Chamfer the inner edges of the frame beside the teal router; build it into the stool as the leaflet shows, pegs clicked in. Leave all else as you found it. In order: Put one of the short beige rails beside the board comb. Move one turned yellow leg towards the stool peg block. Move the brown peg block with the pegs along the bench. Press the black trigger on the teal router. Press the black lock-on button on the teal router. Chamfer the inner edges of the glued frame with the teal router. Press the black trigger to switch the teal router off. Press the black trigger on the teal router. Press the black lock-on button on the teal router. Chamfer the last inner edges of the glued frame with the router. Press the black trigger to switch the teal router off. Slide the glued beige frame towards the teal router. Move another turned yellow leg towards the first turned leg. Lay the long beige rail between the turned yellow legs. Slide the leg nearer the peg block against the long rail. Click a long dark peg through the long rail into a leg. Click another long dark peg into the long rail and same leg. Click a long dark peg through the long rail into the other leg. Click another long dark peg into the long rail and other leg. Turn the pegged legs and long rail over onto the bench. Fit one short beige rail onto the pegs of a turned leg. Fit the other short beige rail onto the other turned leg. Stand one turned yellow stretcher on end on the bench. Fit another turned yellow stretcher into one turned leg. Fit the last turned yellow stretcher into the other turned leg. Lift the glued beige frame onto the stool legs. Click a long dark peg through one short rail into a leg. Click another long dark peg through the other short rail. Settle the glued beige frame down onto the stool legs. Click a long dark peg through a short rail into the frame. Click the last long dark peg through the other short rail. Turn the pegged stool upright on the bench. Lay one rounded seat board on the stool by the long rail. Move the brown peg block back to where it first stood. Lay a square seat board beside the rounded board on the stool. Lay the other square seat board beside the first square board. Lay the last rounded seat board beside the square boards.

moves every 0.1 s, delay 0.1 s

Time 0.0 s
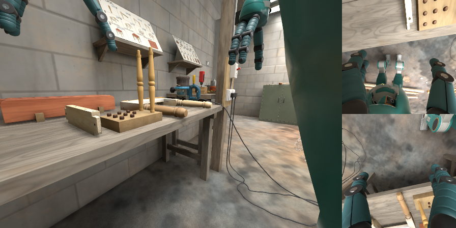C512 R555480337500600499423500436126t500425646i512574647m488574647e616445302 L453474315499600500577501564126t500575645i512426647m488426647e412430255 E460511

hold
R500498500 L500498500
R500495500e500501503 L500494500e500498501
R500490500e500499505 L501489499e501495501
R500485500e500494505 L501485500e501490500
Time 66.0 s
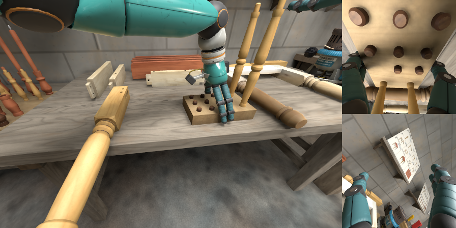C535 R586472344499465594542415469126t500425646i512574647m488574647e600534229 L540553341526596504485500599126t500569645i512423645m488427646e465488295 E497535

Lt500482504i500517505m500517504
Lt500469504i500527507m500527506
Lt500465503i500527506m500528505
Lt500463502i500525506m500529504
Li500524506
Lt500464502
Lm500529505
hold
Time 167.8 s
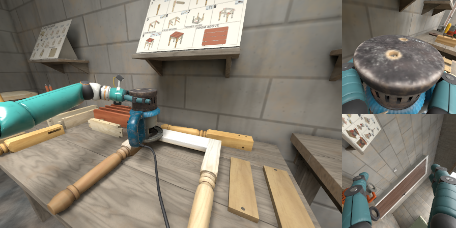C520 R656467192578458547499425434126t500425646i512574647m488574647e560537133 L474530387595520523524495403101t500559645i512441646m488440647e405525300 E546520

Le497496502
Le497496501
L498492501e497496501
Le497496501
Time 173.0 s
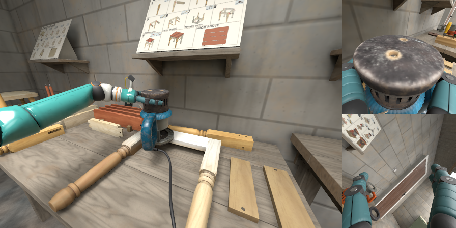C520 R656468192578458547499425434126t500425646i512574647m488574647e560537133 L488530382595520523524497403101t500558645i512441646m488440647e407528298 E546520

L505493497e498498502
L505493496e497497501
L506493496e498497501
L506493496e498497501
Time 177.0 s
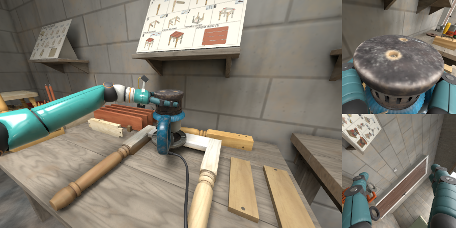C520 R656468192578458547500425434126t500425646i512574647m488574647e560537133 L502530376596520522523497403101t500558645i512441646m488440647e410530298 E546520

L505493497e498497502
L505493497e498497502
L506493496e498497502
L506493496e498497502
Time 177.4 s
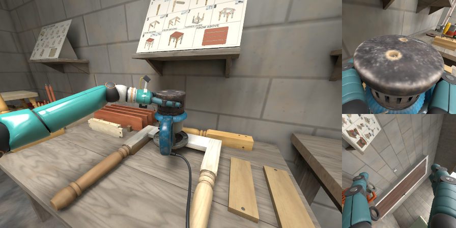C520 R656467192578458547499425434126t500425646i512574647m488574647e560537133 L504530375596520522523497403101t500558645i512441646m488440647e411530298 E546520

L506493497e498497502
L505493497e498497503
L505493497e498497502
L506493496e498497503
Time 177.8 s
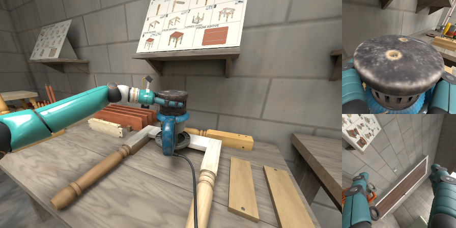C520 R656468192578458547500425434126t500425646i512574647m488574647e560537133 L506530374596520522523497403101t500558645i512441646m488440647e411530299 E546520

L506493496e498497503
L506493496e499497503
L505493497e499496503
L505493497e499496503
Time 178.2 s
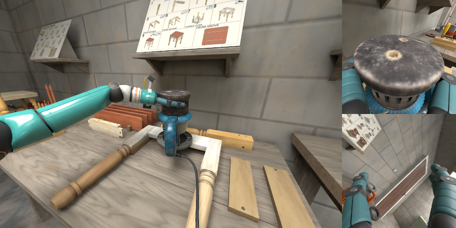C520 R656467192578458547499425434126t500425646i512574647m488574647e560537133 L508530373596520522523497403101t500558645i512441646m488440647e412531299 E546520

L505493497e498497503
L506493496499501500500e499497503
L506494496e499497503
L506493497e499497503
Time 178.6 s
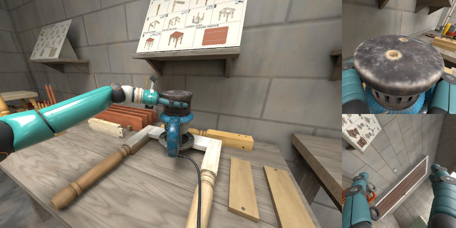C520 R656468192578458547500425434126t500425646i512574647m488574647e560537133 L511530372596519521522497403101t500558645i512441646m488440647e412531299 E546520

L505493497e498497503
L505493496e498497503
L506493496e498497503
L506493496e499497503
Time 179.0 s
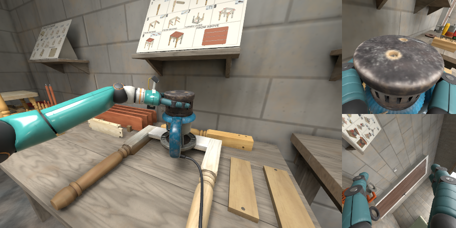C520 R656468192578458547499425434126t500425646i512574647m488574647e560537133 L512530371596519521522497403101t500558645i512441646m488440647e413531299 E546520

L506493497e499497503
L506493497e499497503
L505493497e499497503
L505493497e499497503
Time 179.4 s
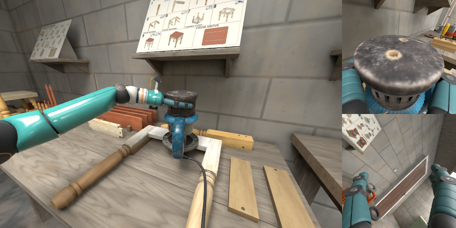C520 R656467192578458547499425434126t500425646i512574647m488574647e560537133 L515530371596519521522497403101t500558645i512441646m488440647e414531299 E546520

L506494497e499497503
L506493496e499497504
L506493497e499497503
L505493497e499497503
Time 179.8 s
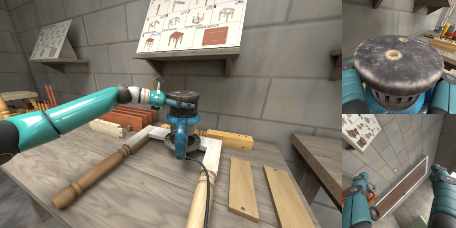C520 R656468192578458547500425434126t500425646i512574647m488574647e560537133 L517530370596519521522497402101t500558645i512441646m488440647e414531300 E546520

L505493497e499497503
L504493497e499497503
L503493498499501501500e498496503
Le498496503
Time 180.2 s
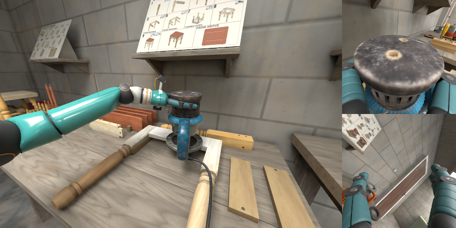C520 R656468192578458547499425434126t500425646i512574647m488574647e560537133 L519530369596519521522496403101t500558645i512441646m488440647e415532300 E546520

Le497497503
L500493499e496497502
Le496497502
Le496497502
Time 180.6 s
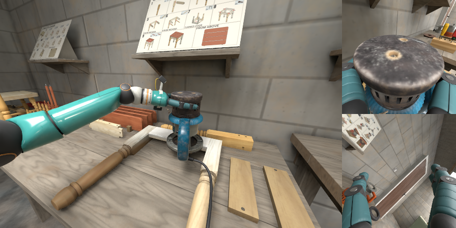C520 R656468192578458547499425434126t500425646i512574647m488574647e560537133 L519530369596519520521496402101t500558645i512441646m488440647e415532300 E546520

Le496497502
Le496497502
Le496497502
Le496497502
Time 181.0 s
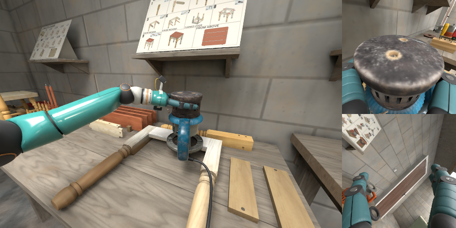C520 R656468192578458547499425434126t500425646i512574647m488574647e560537133 L519530369596519520521496402101t500558645i512441646m488440647e415532300 E546520

L500492498e495497502
L499491498e494496502
L499490497e494495502
L499488496e493495501
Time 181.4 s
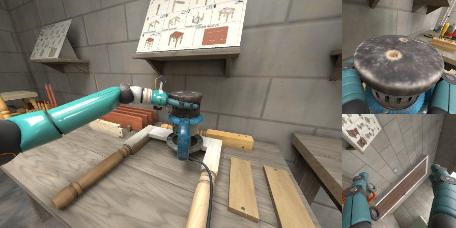C520 R656468192578458547500425434126t500425646i512574647m488574647e560537133 L519530368596520520521497402101t500558645i512441646m488440647e415531300 E546520

L498487495e493495501
L498486496e493495502
Le495494503
Le496495503
